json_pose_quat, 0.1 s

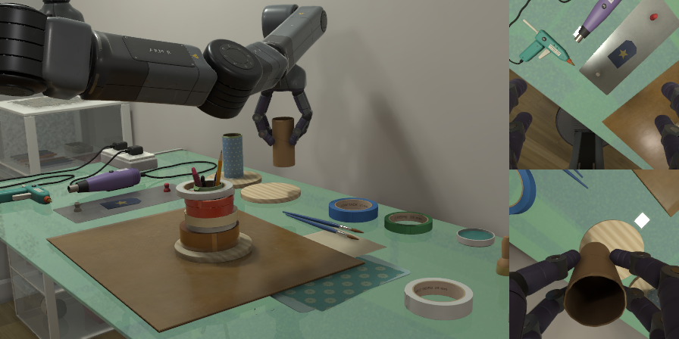R 735 -515 151, 0 0 -100, 0 100 0, 32, tips 22 -24 176, 22 28 176, -22 26 176, -22 -25 176. L 616 -32 297, 0 0 -100, 0 -100 0, 151, tips 22 88 176, 22 -88 176, -22 -88 176, -22 88 176. Camera -786 -732 457, 95 18 -24, 18 -98 -3
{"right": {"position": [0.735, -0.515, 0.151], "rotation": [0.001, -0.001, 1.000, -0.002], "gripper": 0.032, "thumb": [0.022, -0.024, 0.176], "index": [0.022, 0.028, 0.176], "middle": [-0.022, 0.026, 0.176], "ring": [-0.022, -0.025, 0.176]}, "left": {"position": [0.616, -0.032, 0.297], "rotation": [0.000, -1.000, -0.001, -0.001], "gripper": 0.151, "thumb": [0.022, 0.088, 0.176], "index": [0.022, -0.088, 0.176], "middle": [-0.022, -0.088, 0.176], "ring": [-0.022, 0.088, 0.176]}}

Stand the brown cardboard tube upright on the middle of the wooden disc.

{"right": {"position": [0.749, -0.488, 0.149], "rotation": [0.000, -0.001, 1.000, -0.001], "gripper": 0.018, "thumb": [0.022, -0.019, 0.175], "index": [0.022, 0.021, 0.175], "middle": [-0.022, 0.020, 0.174], "ring": [-0.022, -0.021, 0.175]}}
